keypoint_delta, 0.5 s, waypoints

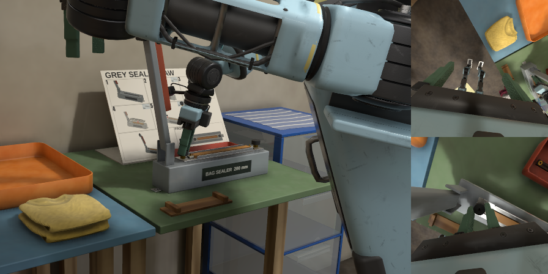R -42 340 1294, -21 98 4, 22 1 97, 25. L -202 61 883, 0 100 0, 13 0 99, 110. Base. Camera 441, 1 23 97, 100 -4 0

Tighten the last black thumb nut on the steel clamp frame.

R499500497499501510505501496 L500500500 B500500500
